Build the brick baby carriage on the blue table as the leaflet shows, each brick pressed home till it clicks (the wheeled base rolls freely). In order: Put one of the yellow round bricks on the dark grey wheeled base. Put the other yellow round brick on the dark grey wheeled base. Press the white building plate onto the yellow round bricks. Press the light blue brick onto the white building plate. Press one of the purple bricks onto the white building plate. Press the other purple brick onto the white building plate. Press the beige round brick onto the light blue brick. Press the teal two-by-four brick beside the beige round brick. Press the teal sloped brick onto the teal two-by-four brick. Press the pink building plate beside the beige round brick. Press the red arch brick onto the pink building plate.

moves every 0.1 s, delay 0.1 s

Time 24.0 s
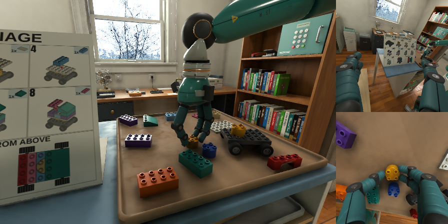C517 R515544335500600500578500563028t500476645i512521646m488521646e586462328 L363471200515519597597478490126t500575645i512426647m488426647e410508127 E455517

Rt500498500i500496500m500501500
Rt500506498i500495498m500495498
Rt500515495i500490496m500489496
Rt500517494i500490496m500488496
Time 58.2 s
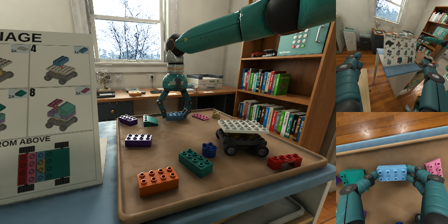C517 R507545385500600500598500522058t500462645i512537647m488537646e561474335 L363470200515519597597478490126t500575645i512426647m488426647e410508127 E455517

R506478492500495500500
R512477485500489501500
R517485478500484500500
R519489475500482500500
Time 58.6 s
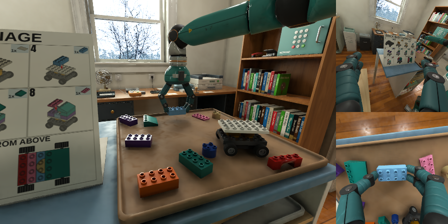C517 R509538382500600500595500530058t500462645i512537647m488537646e567469335 L363470200515519597597478490126t500575645i512426647m488426647e410508127 E455517

R519491475500481500500
R519491475500481500500
R519491475500481500500
R519491475500481500500
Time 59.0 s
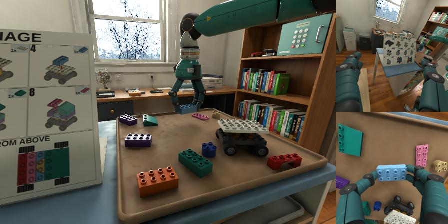C517 R516534373499600501586500552058t500462645i512537647m488537646e580464331 L363470200515519597597478490126t500575645i512426647m488426647e410508127 E455517

R520491475500481500500
R520491475499481500500
R519491475499481500500
R519492475500481500500
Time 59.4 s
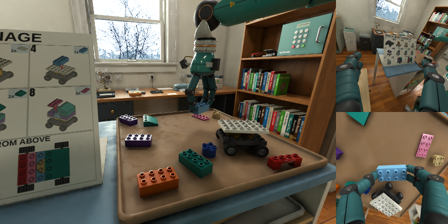C517 R526529360499600501565500576058t500462645i512537647m488537646e591458325 L363470200515519597597478490126t500575645i512426647m488426647e410508127 E455517

R520494475500481500500
R520497474500481500500
R520500474500481500500
R520501474499482500500
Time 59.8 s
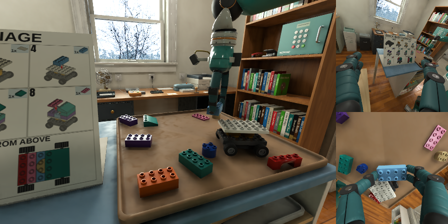C517 R534527349498600501541500591058t500462645i512537647m488537646e601452318 L363470200515519597597478490126t500575645i512426647m488426647e410508127 E455517

R520501475499482500500
R518501477500483500500
R516501480500485500500
R509501488500491500500
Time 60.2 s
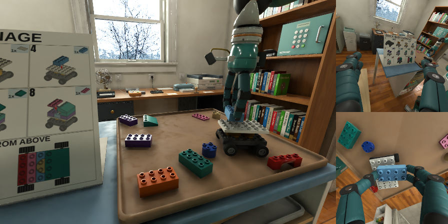C517 R542527339498600500515500599058t500462645i512537647m488537646e608446309 L363470200515519597597478490126t500575645i512426647m488426647e410508127 E455517

R503500496
hold
hold
R499501498499500499500
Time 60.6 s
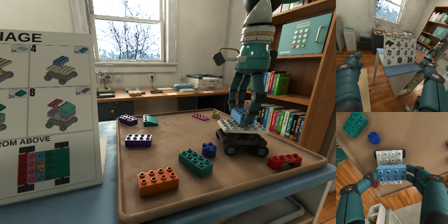C517 R545527336498600500507500600058t500462645i512537647m488537646e610444306 L363471200515519597597478490126t500575645i512426647m488426647e410508127 E455517

R499502495499500498500
hold
hold
hold
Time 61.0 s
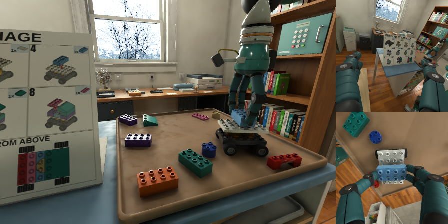C517 R545528334500600499507501600058t500462645i512537647m488537646e610445307 L363470200515519597597478490126t500575645i512426647m488426647e410508127 E455517

R500501500
R499502500501500501500
R499504500
R500505500
R501506499
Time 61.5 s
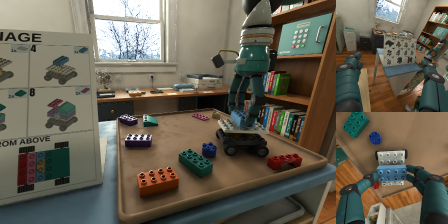C517 R544528334499600500507500600058t500462645i512537647m488537646e610445307 L363470200515519597597478490126t500575645i512426647m488426647e410508127 E455517

R501508499501500500500
R500511499502500499500
R501513500
R501516500
